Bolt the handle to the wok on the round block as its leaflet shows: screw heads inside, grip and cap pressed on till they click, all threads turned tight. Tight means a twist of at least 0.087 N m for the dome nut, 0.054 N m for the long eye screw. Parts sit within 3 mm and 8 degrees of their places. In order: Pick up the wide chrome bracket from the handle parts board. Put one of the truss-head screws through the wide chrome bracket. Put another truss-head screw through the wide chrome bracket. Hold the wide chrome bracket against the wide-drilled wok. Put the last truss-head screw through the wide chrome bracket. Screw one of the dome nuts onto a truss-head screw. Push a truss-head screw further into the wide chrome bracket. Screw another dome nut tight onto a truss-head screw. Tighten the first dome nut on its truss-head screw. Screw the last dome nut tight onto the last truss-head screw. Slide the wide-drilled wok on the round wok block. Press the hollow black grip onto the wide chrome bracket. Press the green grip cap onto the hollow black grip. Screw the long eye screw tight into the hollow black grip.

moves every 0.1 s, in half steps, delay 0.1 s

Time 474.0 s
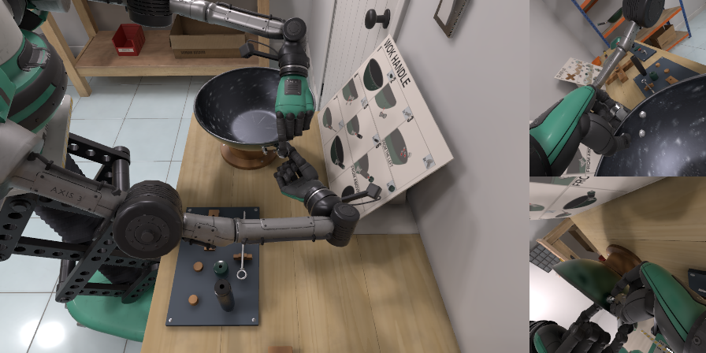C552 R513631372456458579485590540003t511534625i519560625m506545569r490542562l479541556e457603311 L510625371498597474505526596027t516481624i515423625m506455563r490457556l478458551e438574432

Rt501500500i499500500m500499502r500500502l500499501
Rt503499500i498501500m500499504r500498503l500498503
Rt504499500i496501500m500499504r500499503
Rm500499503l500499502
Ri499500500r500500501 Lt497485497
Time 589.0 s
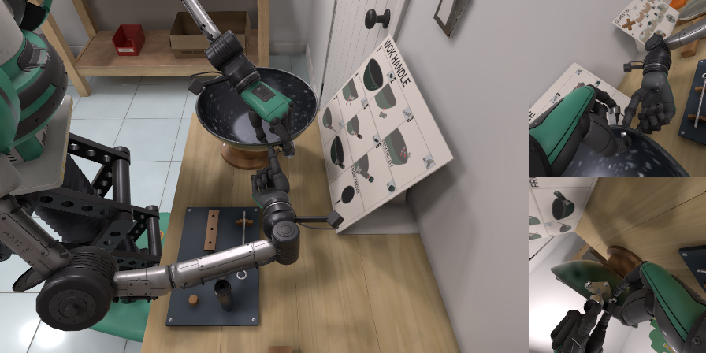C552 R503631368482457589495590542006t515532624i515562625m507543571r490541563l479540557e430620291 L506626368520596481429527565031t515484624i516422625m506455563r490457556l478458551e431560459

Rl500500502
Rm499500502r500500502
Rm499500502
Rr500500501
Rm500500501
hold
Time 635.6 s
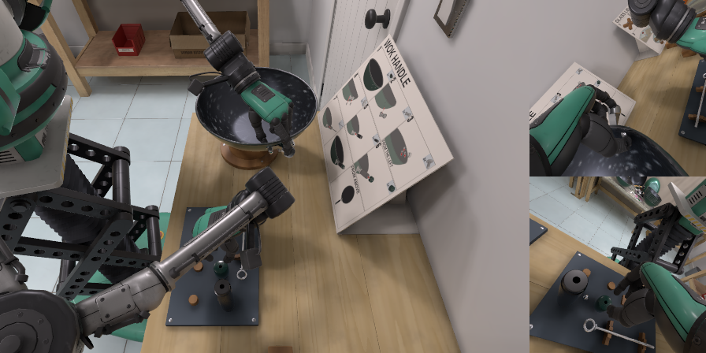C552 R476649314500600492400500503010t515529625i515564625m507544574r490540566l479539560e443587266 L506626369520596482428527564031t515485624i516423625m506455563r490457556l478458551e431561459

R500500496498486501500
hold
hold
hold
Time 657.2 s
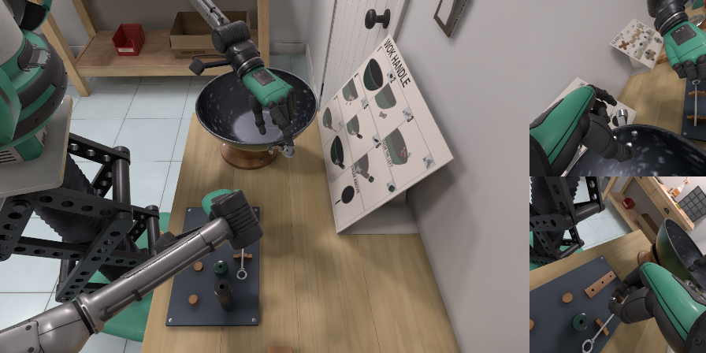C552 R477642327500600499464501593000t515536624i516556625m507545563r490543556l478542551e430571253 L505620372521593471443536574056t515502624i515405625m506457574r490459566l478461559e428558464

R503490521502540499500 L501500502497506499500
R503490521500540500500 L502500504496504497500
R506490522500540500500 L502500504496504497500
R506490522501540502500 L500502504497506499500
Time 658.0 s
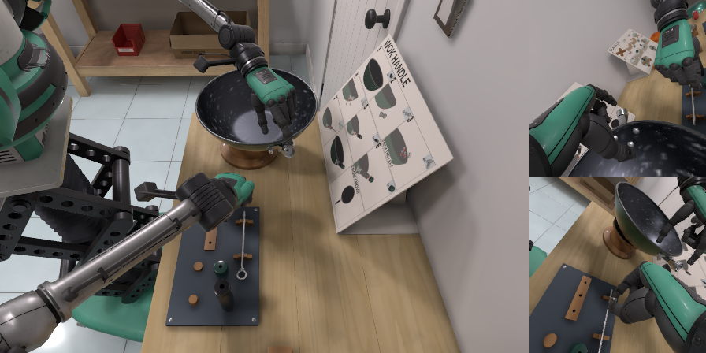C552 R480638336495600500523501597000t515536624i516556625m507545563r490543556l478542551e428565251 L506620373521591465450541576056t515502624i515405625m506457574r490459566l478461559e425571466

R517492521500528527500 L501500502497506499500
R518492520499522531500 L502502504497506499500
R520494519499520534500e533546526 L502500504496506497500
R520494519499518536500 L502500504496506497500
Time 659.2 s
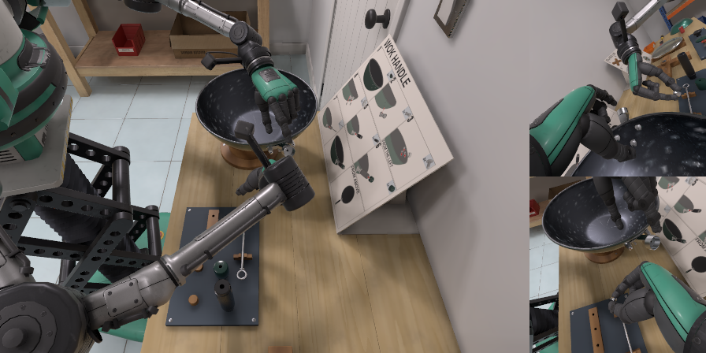C552 R489634348431571514551534579000t515536624i516556625m507545563r490543556l478542551e445587269 L507621374519588457461547579056t515502624i515405625m506457574r490459566l478461559e423581465

R516496515499520536500 L502500504499506498500
R517496516499518536500 L501500502497506499500
R517498516499518536500 L501500502496506497500
R517496516499518536500 L502500504496504497500
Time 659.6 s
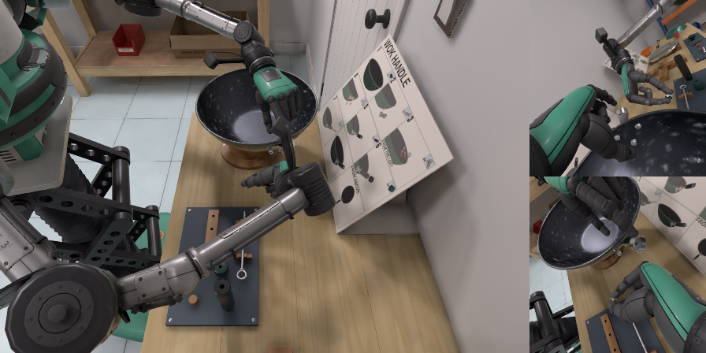C552 R492633351419555522551546573000t515536624i516556625m507545563r490543556l478542551e449590274 L507621374519588456465548580056t515502624i515405625m506457574r490459566l478461559e423583464

R516496515499518536500 L502500504497504499500
R513496514499516531500 L499500503497504499500
R510500511501514524500 L501500502499504498500
R505500506501508515500 L500500500
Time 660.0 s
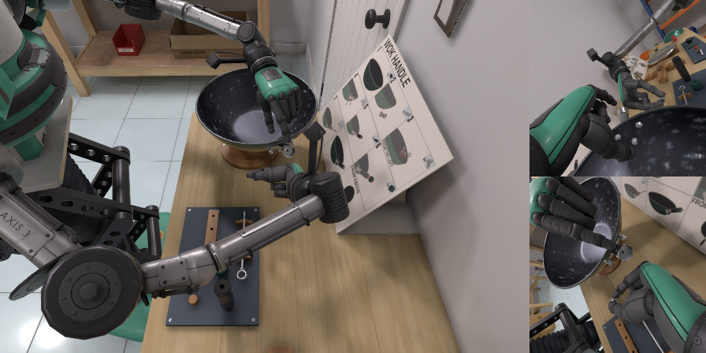C552 R495631354412534533547558567000t515536624i516556625m507545563r490543556l478542551e452592281 L507621375519586453468550580056t515502624i515405625m506457574r490459566l478461559e423585463

L499500498500502500500
hold
R500498500
hold
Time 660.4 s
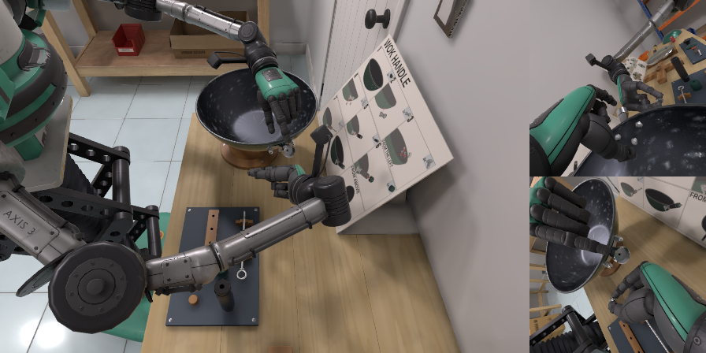C552 R495631355411530535546560566000t515536624i516556625m507545563r490543556l478542551e453593283 L507621375518586453469550581056t515502624i515405625m506457574r490459566l478461559e423586462

hold
L505516491
L509532482
R500500500 L509534482
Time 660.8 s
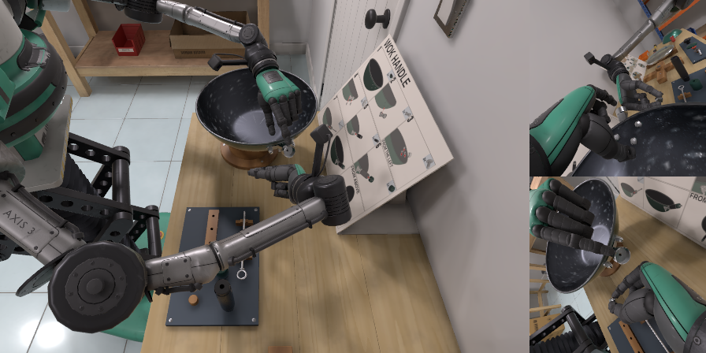C552 R495631355411530535546560566000t515536624i516556625m507545563r490543556l478542551e453593283 L508624373518586453469550581056t515502624i515405625m506457574r490459566l478461559e424588460

L506522488
L502514495
L501508497
L500504500
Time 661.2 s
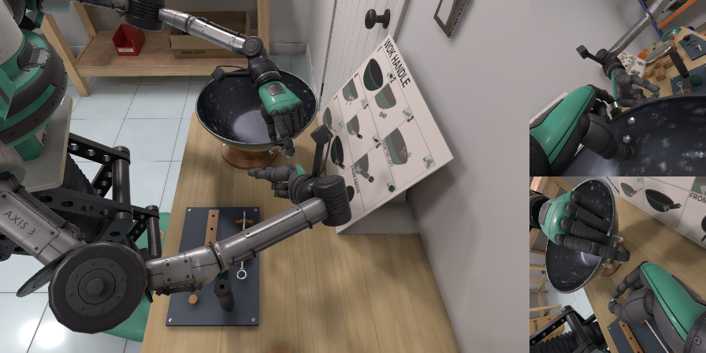C552 R495631355411530535546560566000t515536624i516556625m507545563r490543556l478542551e453593283 L509628371518586453469550581056t515502624i515405625m506457574r490459566l478461559e424589458

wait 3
Lt500495500
hold
Lt500495500
Lt500495500
Rt502512496i502489496 Lt500495500
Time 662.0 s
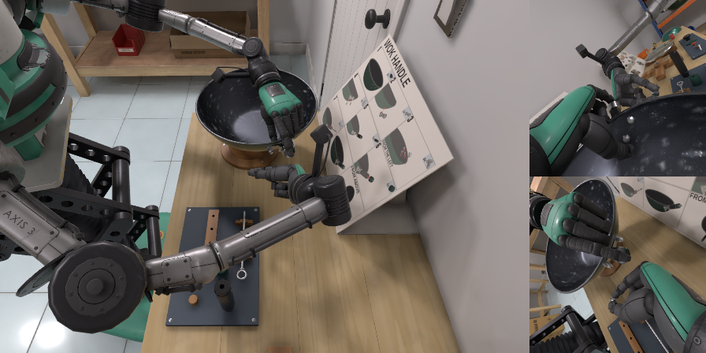C552 R495631355411530535546560566000t515536624i516556625m507545563r490543556l478542551e453593283 L509628371518586453469550581051t515496624i515404625m506457574r490459566l478461559e424590458

Lt500495500
Lt500495500
hold
Lt500499500i500502500
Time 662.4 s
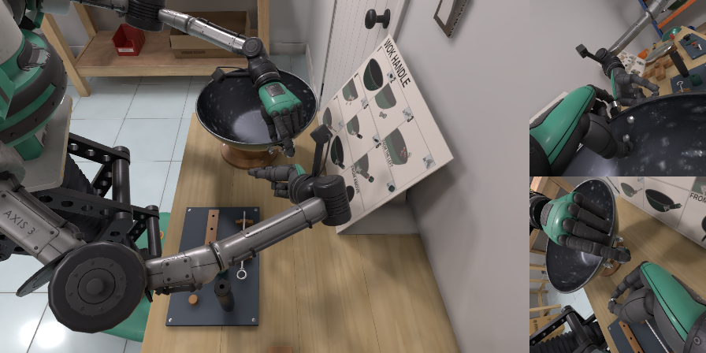C552 R495631355411530535546560566000t516536624i516556626m507545563r490543556l478542551e453593283 L509628371518586453469550581048t515493624i515404625m506457574r490459566l478461559e424590458

Lt500494500i500508501m500500499r500500499l501500499
Lt501487500i501515502m500500497r500500497l501500497
Lt501482499i501518502
Lt501482499m500500497r500500497
Lt501481498i501516500m500500497r500500497l501499498
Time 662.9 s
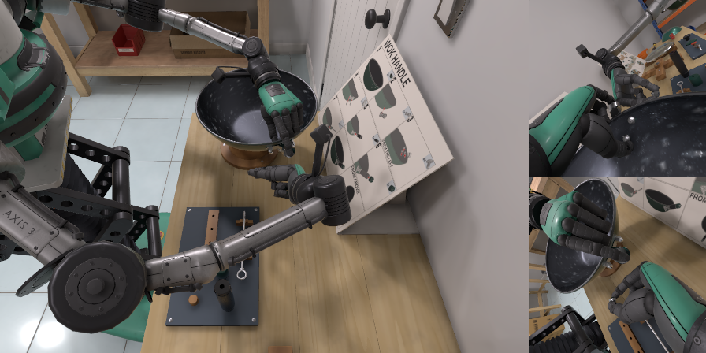C552 R495631355411530535546560566000t516536624i516556626m507545563r490543556l478542551e453593283 L509628371518587453469550581045t515492624i515408626m506457571r490459563l479461557e424589458

Lm500500497l501499498
Lm500500497r500500497l500499498
Li500514501m500500497r500500497l500500498
Lm500500497l500500498
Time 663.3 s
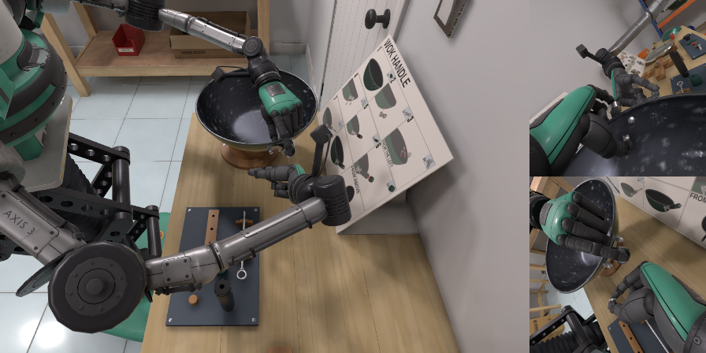C552 R495631355411530535546560566000t516536624i516556626m507545563r490543556l478542551e453593283 L509628371518587454469550581043t515491624i515409625m506457567r490459560l479460554e424589458

Lm500500497r500499497l500499498
Lm500499498l500499498
Lm500499498
Lr500499499l500499499
Lm500499499
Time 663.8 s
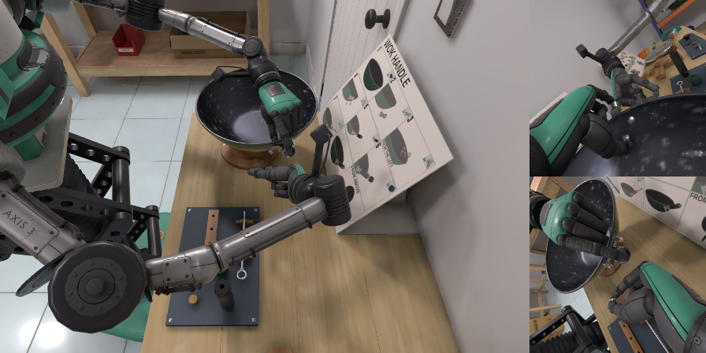C552 R495631355411530535546560566000t516536624i516556626m507545563r490543556l478542551e453593283 L509628371518587454469550581044t515491624i515408625m506455563r490458556l478458551e424589458

Lr499499499
Lr499499499
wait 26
Rt500512496i502488496
hold
hold
hold
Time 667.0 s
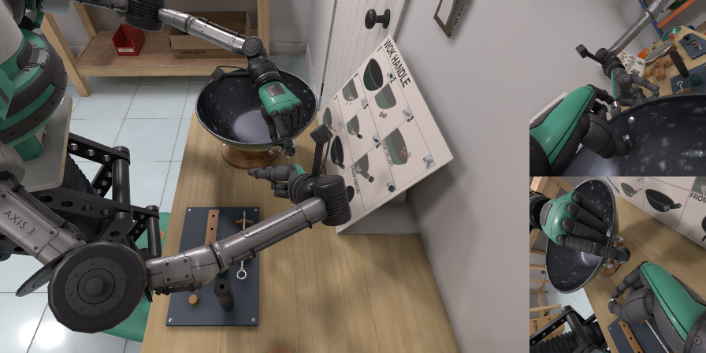C552 R495631355411530535546560566000t515536624i516556626m507545563r490543556l478542551e453593283 L509628371518587454469550581045t515491624i515408625m506455563r490457556l478458551e424589458

hold
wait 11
Rt502511497
hold
hold
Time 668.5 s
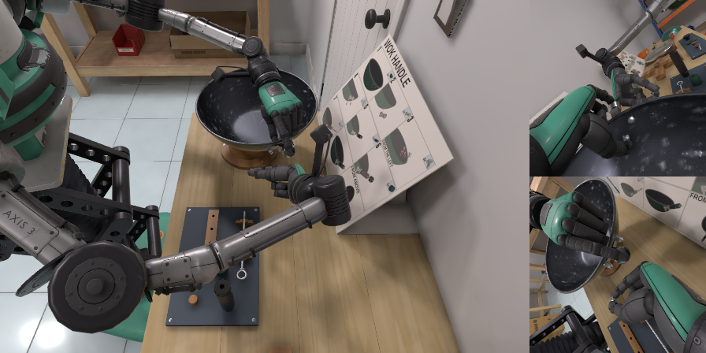C552 R495631355411530535546560566000t515536624i516556626m507545563r490543556l478542551e453593283 L509628371518587454469550581045t515491624i515408625m506455563r490457556l478458551e424589458

hold
hold
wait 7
R503502501499504507500
R504504505499508516500
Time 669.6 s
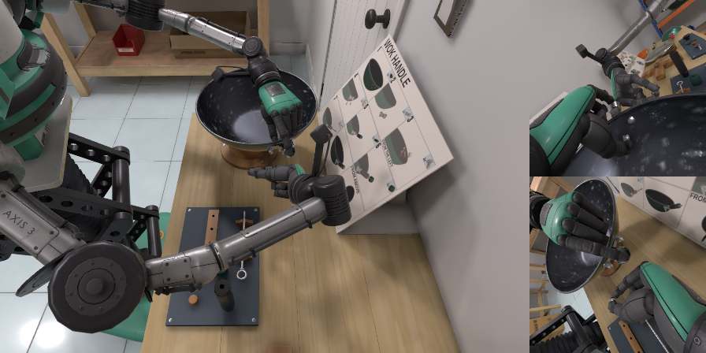C552 R495631355411530535546560566000t516536624i516556626m507545563r490543556l478542551e453593283 L509628371518587454469550581045t515491624i515408625m506455563r490457556l478458551e424589458

R508508507499512525500
R511510508497514530500
R510510506496516533500e510506520
R511508508497516535500e510504520
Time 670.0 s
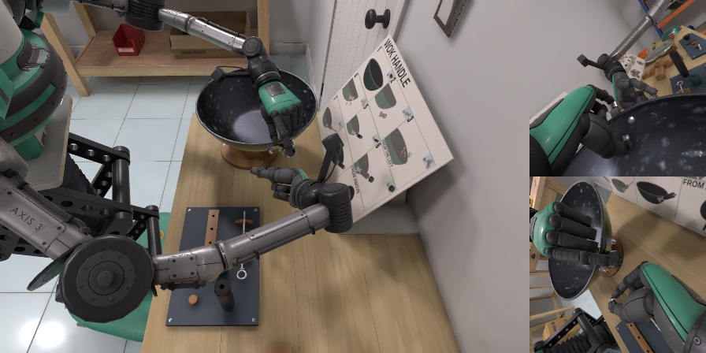C552 R497632357411514543540569560000t516536624i516556626m507545563r490543556l478542551e455595287 L509628371518587454469550581045t515491624i515408625m506455563r490457556l478458551e424589458

R510510506497516535500 Le503496501
R509510509497516535500
R509510509496516533500
R509510509496516533500
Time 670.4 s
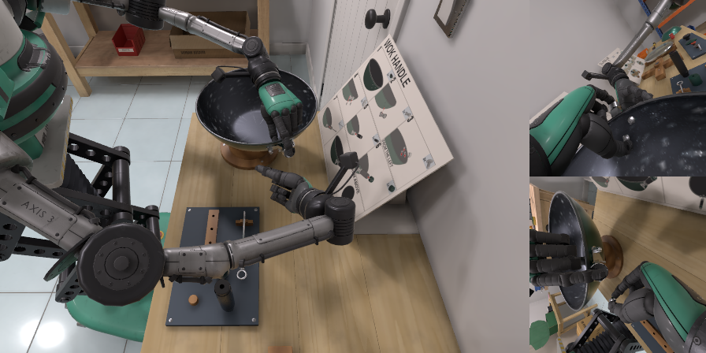C552 R499633358414496551530578555000t516536624i516556626m507545563r490543556l478542551e456596291 L509628371518587454469550581045t515491624i515408625m506455563r490457556l478458551e425588458

R510510506497516535500
R508510507499516534500
R508510507499516534500
R508508507497516535500
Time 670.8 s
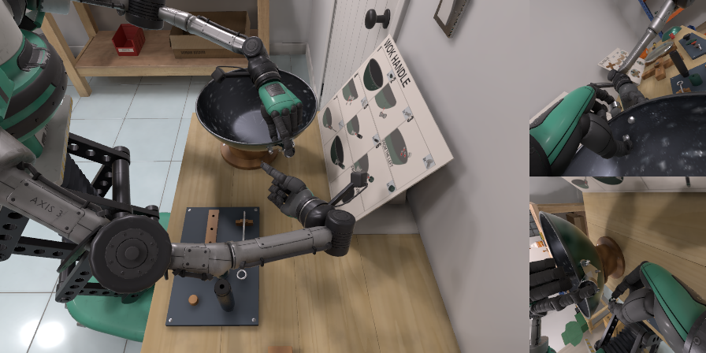C552 R501635361426476562514585551000t516536624i516556626m507545563r490543556l478542551e456599296 L509628371518587454468550581045t515491624i515408625m506455563r490457556l478458551e425589458

R508508507497516535500
R507508510497516535500
R507508510497516535500
R506508508497516535500
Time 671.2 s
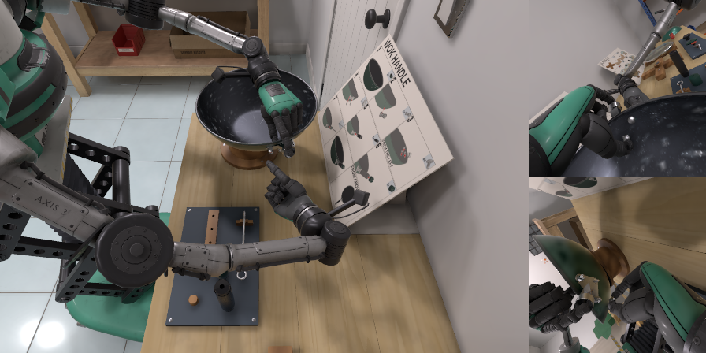C552 R503636363439462570500588548000t516536624i516556626m507545563r490543556l478542551e456601298 L509628371518587454469550581045t515491624i515408625m506455563r490457556l478458551e425589458

R506508508496516533500
R506508508498516532500
R506508508499516534500
R507506510499516534500
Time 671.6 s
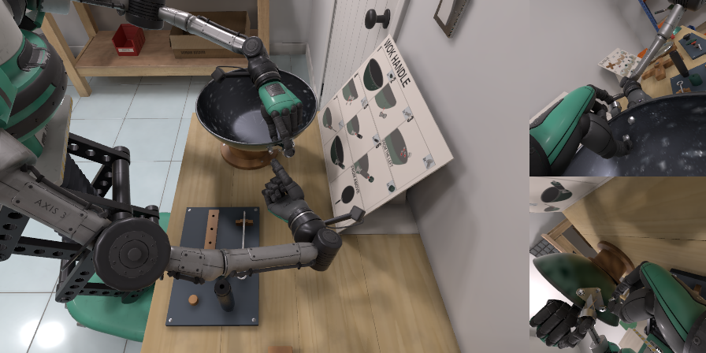C552 R505637365461450577483587547000t516536624i516556626m507545563r490543556l478542551e453604297 L509628371518587454469550581045t515491624i515408625m506455563r490457556l478458551e425589458

R511506513499518525500
R513508514501518515500
R513506514504516503500
R512504512504510494500
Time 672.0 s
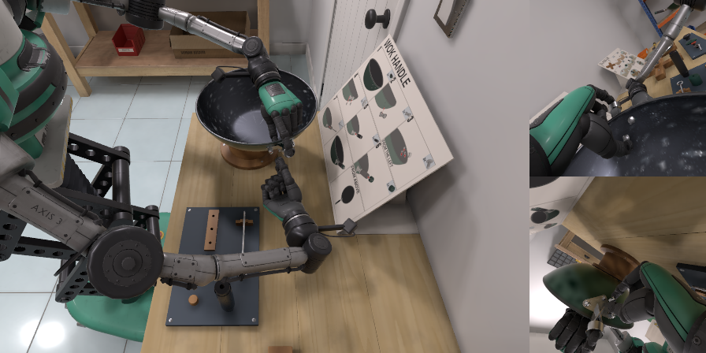C552 R508638368479445581475583549000t516536624i516556626m507545563r490543556l478542551e450607296 L509628371518587454469550581045t515491624i515408625m506455563r490457556l478458551e425589458

R508502507504506494500
R504500503501502497500
hold
hold
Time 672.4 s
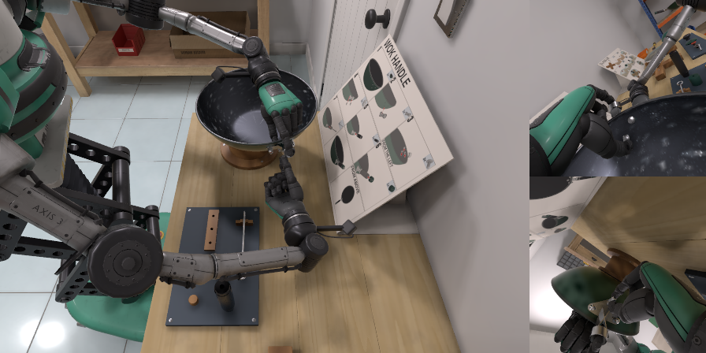C552 R510639369480445581479583552000t516536624i516556626m507545563r490543556l478542551e450607297 L509628371518587454469550581045t515491624i515408625m506455563r490457556l478458551e425589458

hold
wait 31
R498496505
R495492509
R495494507
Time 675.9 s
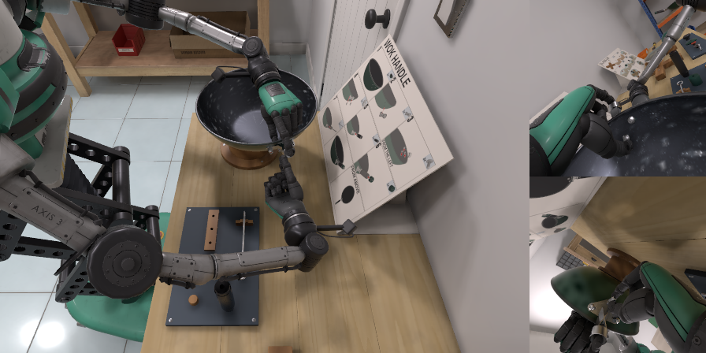C552 R509638370480445581480583552000t516536624i516556626m507545563r490543556l478542551e449607296 L509628371518587454469550581045t515491624i515408625m506455563r490457556l478458551e425589458

hold
hold
R501500502502500499500
hold
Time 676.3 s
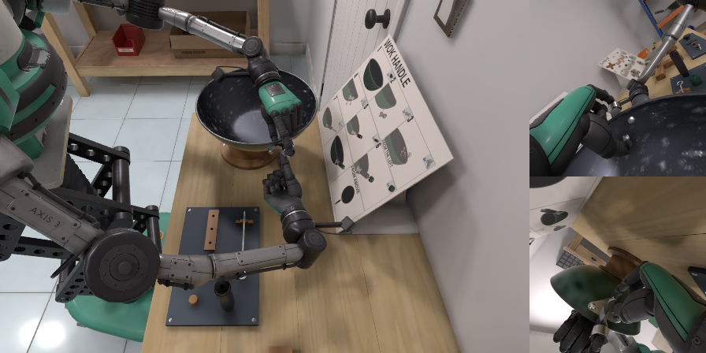C552 R509638370480445581480583552000t516536624i516556626m507545563r490543556l478542551e449608296 L509628371518587454469550581045t515491624i515408625m506455563r490457556l478458551e425589458

hold
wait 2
R502500499
hold
R502500499
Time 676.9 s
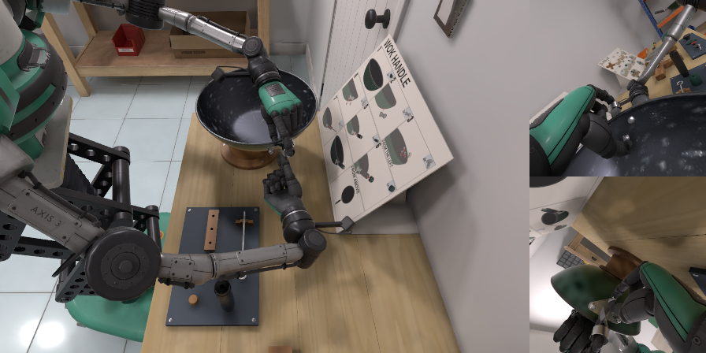C552 R509638370480444580480583552000t516536624i516556626m507545563r490543556l478542551e449608296 L509628371518587454469550581045t515491624i515408625m506455563r490457556l478458551e425589458

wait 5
R498498501
R499498503
R499498503
R499498503
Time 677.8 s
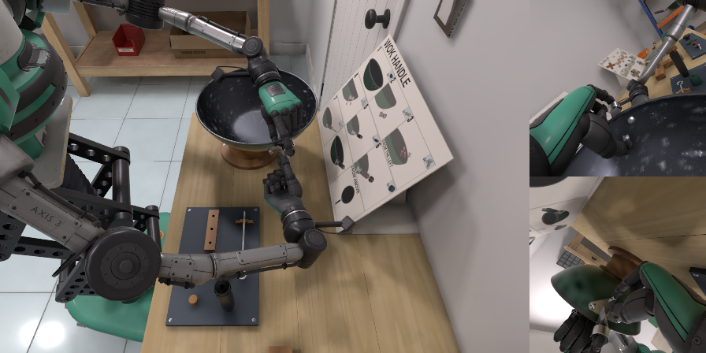C552 R509637371479444580480583552000t516536624i516556626m507545563r490543556l478542551e449608296 L509628371518587454469550581045t515491624i515408625m506455563r490457556l478458551e425589458

R499498503
R499498503
R499498503
R499498503
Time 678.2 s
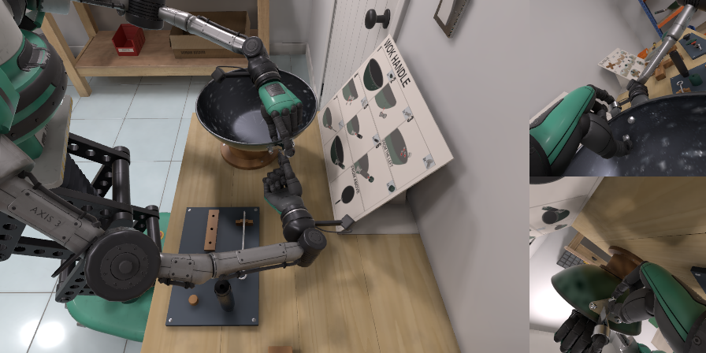C552 R509637371479444580480583552000t516536624i516556626m507545563r490543556l478542551e449608296 L509628371518587454469550581045t515491624i515408625m506455563r490457556l478458551e425589458

R497496504
hold
hold
hold
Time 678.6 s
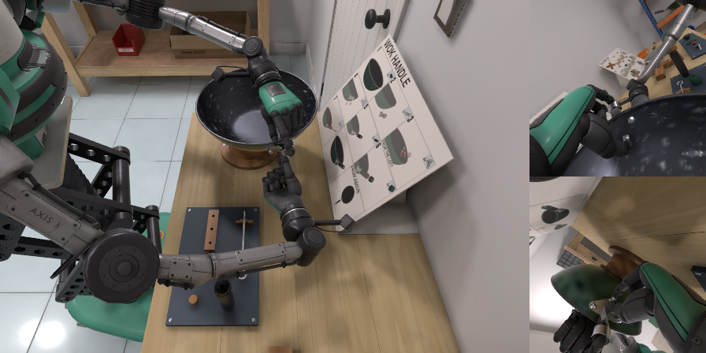C552 R509637371480444581480583552000t516536624i516556626m507545563r490543556l478542551e449608295 L509628371518587454468550581045t515491624i515408625m506455563r490457556l478458551e425588458

hold
hold
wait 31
R496496502
hold
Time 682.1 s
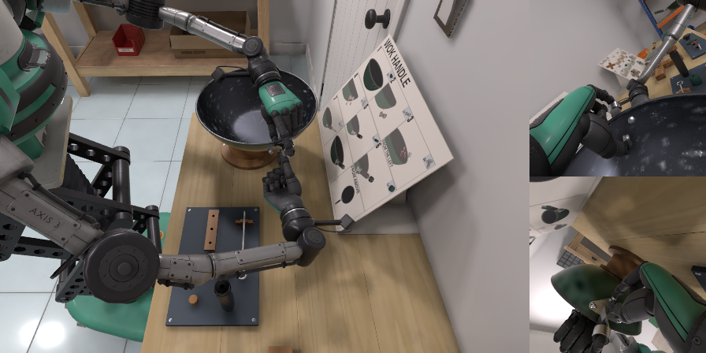C552 R509637371480444581480583552000t516536624i516556626m507545563r490543556l478542551e449608295 L509628371518587454469550581045t515491624i515408625m506455563r490457556l478458551e425588458

R496496502
hold
hold
hold
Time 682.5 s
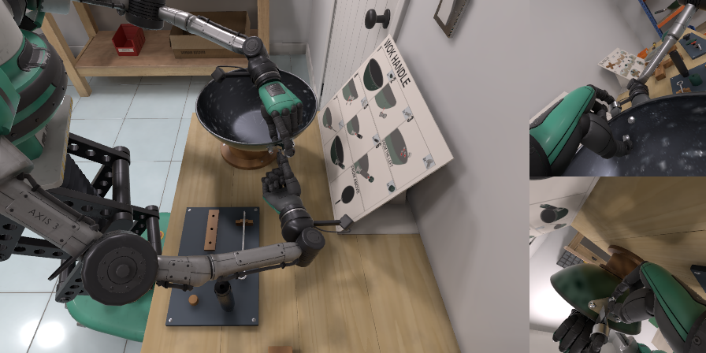C552 R508637371480444581480583552000t516536624i516556626m507545563r490543556l478542551e448608295 L509628371518587454469550581045t515491624i515408625m506455563r490457556l478458551e425588458

hold
hold
hold
Rt500512496
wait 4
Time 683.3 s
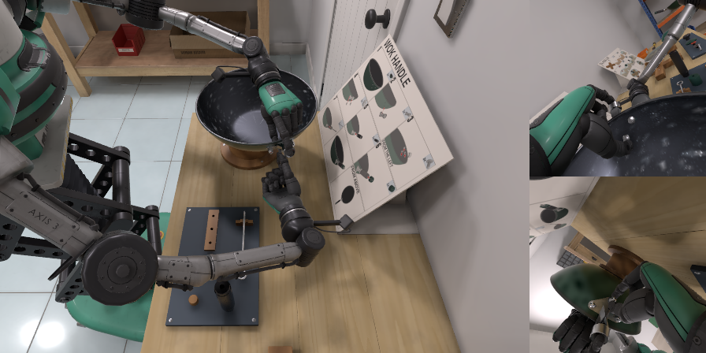C552 R508637371480444581480583552000t516536624i516556626m507545563r490543556l478542551e448608295 L509628371518587454469550581045t515491624i515408625m506455563r490457556l478458551e425588458

hold
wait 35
R502498504
R503498505
hold
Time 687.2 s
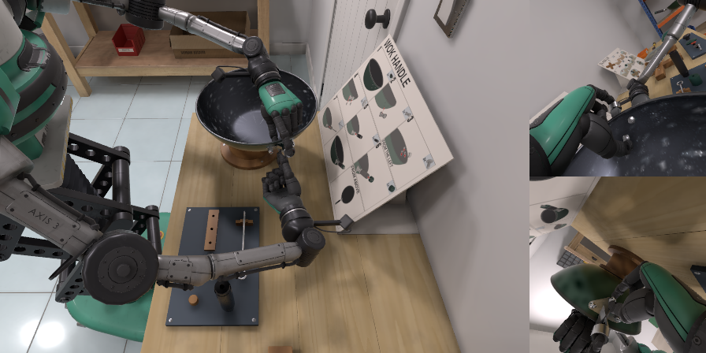C552 R509637371480444581480583552000t515536624i516556626m507545563r490543556l478542551e449608295 L509628371518587454469550581045t515491624i515408625m506455563r490457556l478458551e425588458

hold
hold
R502498504
hold
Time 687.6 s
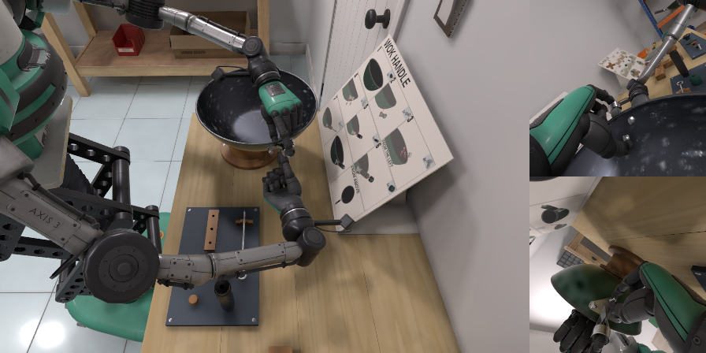C552 R509637371480444581480583552000t515536624i516556626m507545563r490543556l478542551e449608296 L509628371518587454469550581045t515491624i515408625m506455563r490457556l478458551e425588458

hold
hold
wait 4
Rt502511497
hold
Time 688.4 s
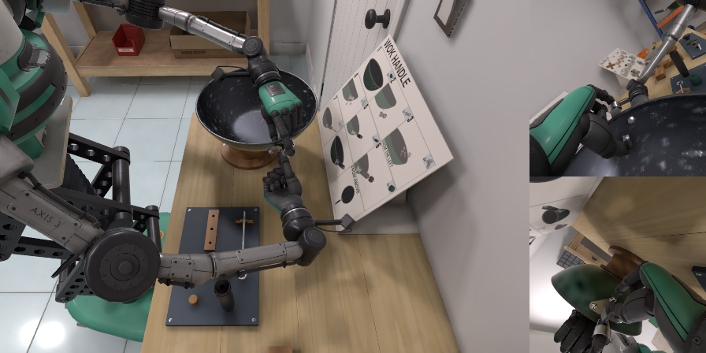C552 R509637371480444581480583552000t515536624i516556626m507545563r490543556l478542551e449608296 L509628371518587454469550581045t515491624i515408625m506455563r490457556l478458551e425588458

hold
hold
hold
hold
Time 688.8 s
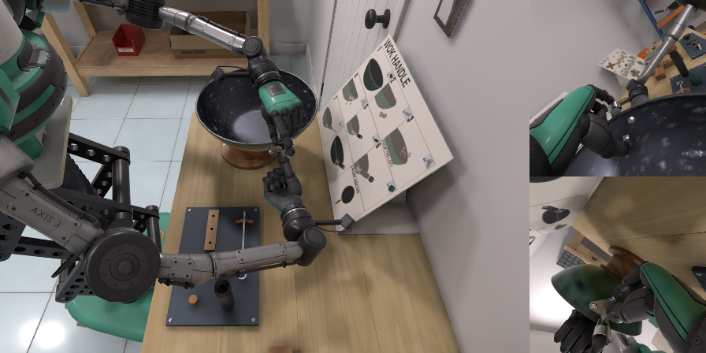C552 R509637371480444581480583552000t516536625i516556626m507545563r490543556l478542551e449608296 L509628371518587454469550581045t515491624i515408625m506455563r490457556l478458551e425588458

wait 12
R500500504
R498500505
hold
hold
hold
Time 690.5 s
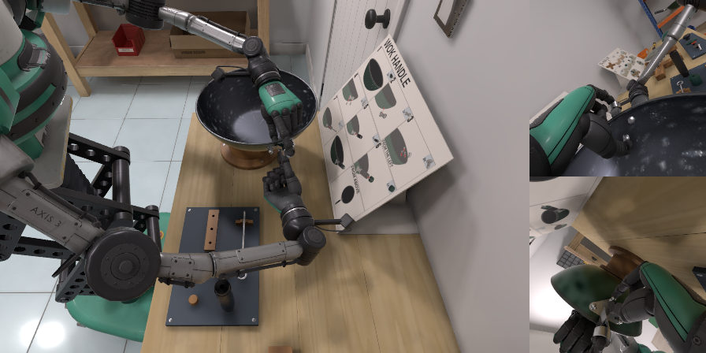C552 R509637372480444581480583552000t516536625i516556626m507545563r490543556l478542551e449608296 L509628371518587454468550581045t515491624i515408625m506455563r490457556l478458551e425588458

hold
hold
Rt501512496
hold
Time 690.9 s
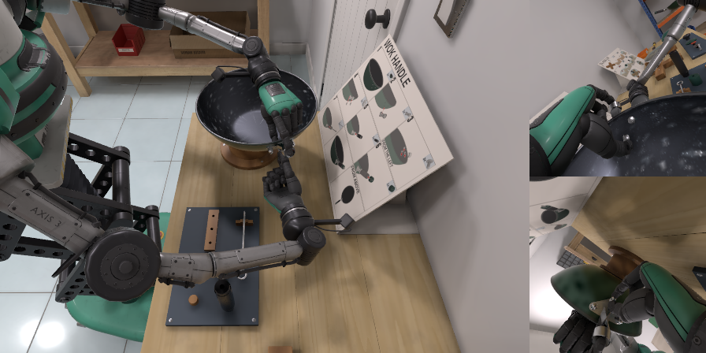C552 R509637372479444581480583552000t516536625i516556626m507545563r490543556l478542551e449608296 L509628371518587454469550581044t515491624i515408625m506455563r490457556l478458551e425588458

hold
hold
hold
hold
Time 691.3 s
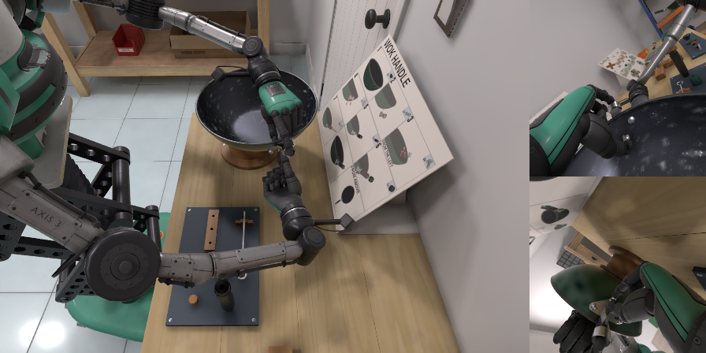C552 R509637372479444581480583552000t516536624i516556626m507545563r490543556l478542551e449608296 L509628371518587454469550581045t515491624i515408625m506455563r490457556l478458551e425588458

hold
hold
hold
hold
hold
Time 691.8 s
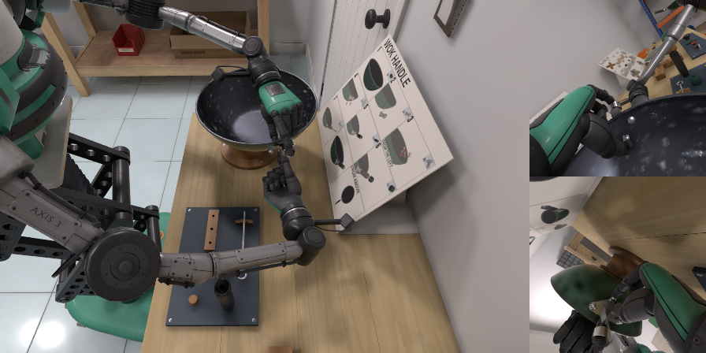C552 R509637372479444581480583552000t516536624i516556626m507545563r490543556l478542551e449608296 L509628371518587454469550581044t515491624i515408625m506455563r490457556l478458551e425588458

hold
hold
hold
hold
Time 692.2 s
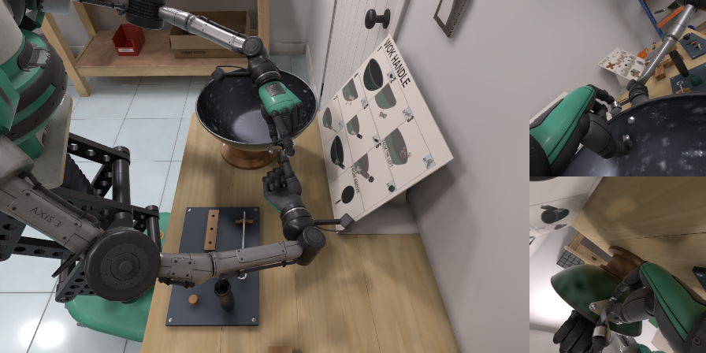C552 R509637372479444580480583552000t516536624i516556626m507545563r490543556l478542551e449608296 L509628371518587454469550581044t515491624i515408625m506455563r490457556l478458551e425588458

hold
hold
hold
hold
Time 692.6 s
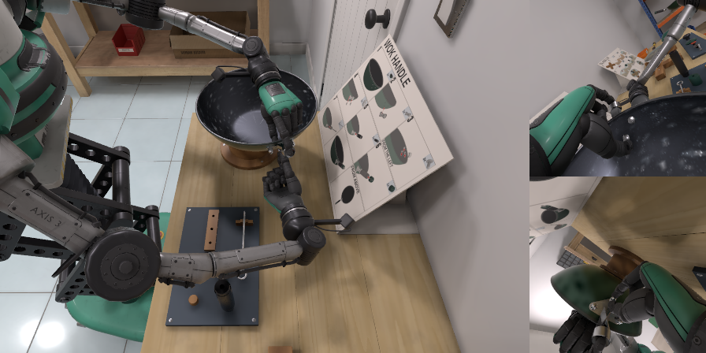C552 R509637372479444580480583552000t516536624i516556626m507545563r490543556l478542551e449608296 L509628371518587454469550581044t515491624i515408625m506455563r490457556l478458551e425588458

hold
hold
hold
hold
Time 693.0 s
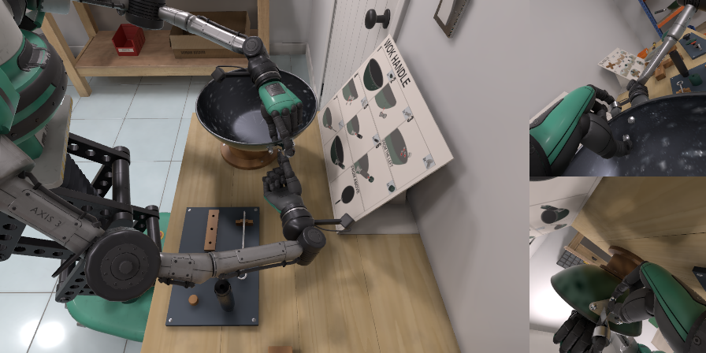C552 R509637372479444580480583552000t516536624i516556626m507545563r490543556l478542551e449608296 L509628371518587454469550581044t515491624i515408625m506455563r490457556l478458551e425588458

hold
hold
hold
hold
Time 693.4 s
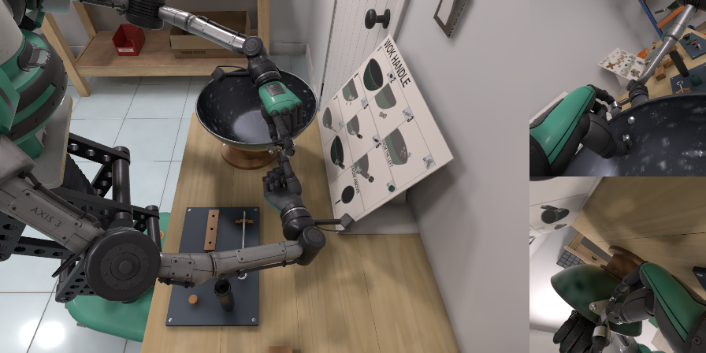C552 R509637372479444580480583552000t516536624i516556626m507545563r490543556l478542551e449608296 L509628371518587454469550581044t515491624i515408625m506455563r490457556l478458551e425588458

Rt500512496
hold
hold
hold
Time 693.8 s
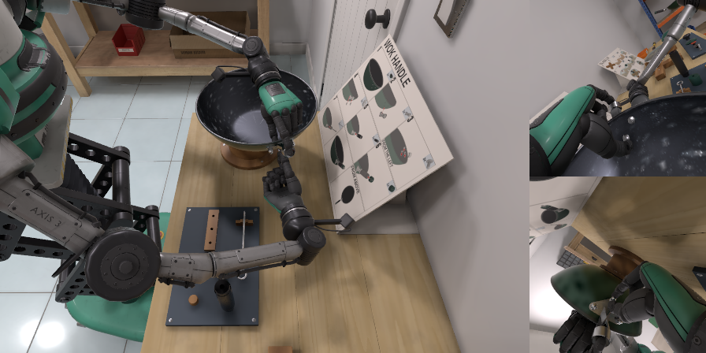C552 R509637372479444580480583552000t516536624i516556626m507545563r490543556l478542551e449608296 L509628371518587454469550581044t515491624i515408625m506455563r490457556l478458551e425588458

hold
hold
hold
hold
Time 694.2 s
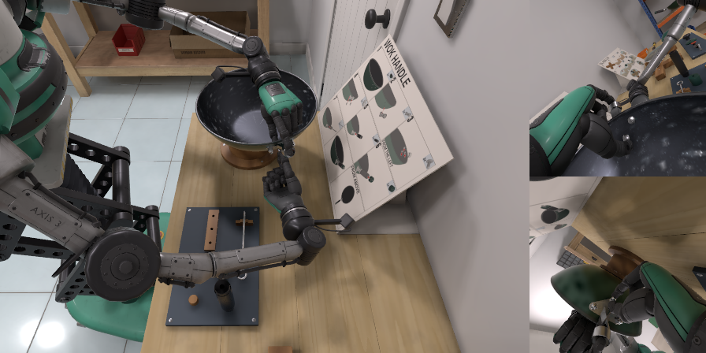C552 R509637372479444580480583552000t516536624i516556626m507545563r490543556l478542551e449608296 L509628371518587454468550581044t515491624i515408625m506455563r490457556l478458551e425588458

hold
hold
hold
hold
